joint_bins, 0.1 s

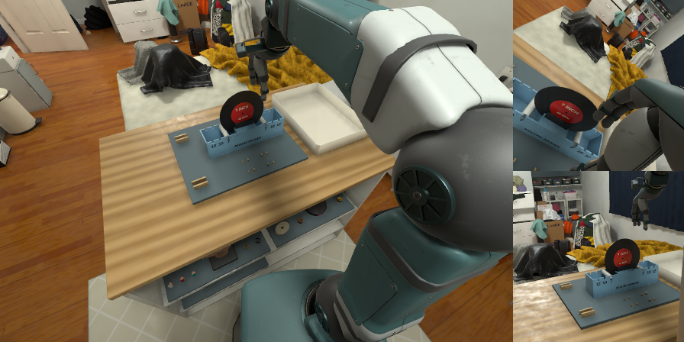R joints -14 1 92 50 0, 553 141 314, 0 0 -100, 97 25 0, 62, tips 15 8 124, 21 85 125, 4 86 125. Torso joints 476. Base. Camera 16 170 628, 62 -3 -78, -4 -100 0

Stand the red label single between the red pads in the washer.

done
